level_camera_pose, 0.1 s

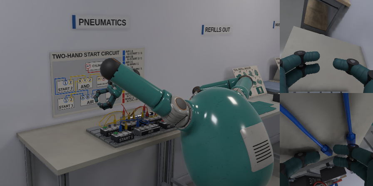R 294 631 1811, -41 77 -49, 51 -26 -82, 21, tips 0 -19 129, 12 19 131, -12 18 130. L -206 414 1456, -76 57 -31, -57 -37 73, 21, tips 0 20 130, 12 -19 131, -12 -18 130. Base. Camera 1489, 0 24 97, 100 -2 0
R574658703459577451551474418021t500500500i500500500m500500500 L448604614424557469443463573021t500500500i500500500m500500500 B500500500

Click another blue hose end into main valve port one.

R574658703460577450551473418013t500504500i500495500m500495500
